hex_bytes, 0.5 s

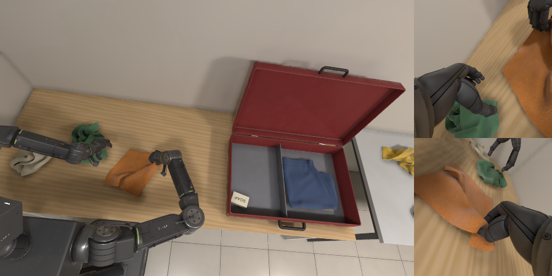R -143 1128 399, 0 100 0, -91 0 41, 1, tips 13 36 102, 14 50 105, 3 49 105, -11 44 102, -23 45 92. L -392 1063 426, 0 100 0, -41 0 -91, 63, tips 12 -1 104, 18 -78 105, 3 -77 105, -11 -78 102, -24 -79 90. Base. Camera 1965, 11 89 45, 99 -12 0

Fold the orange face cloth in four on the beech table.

81F876808800800800FFF8008008008008008008008008008008008008008008007838217F98008008003548008008008008008008008008008008008008008008007EC78B7FF
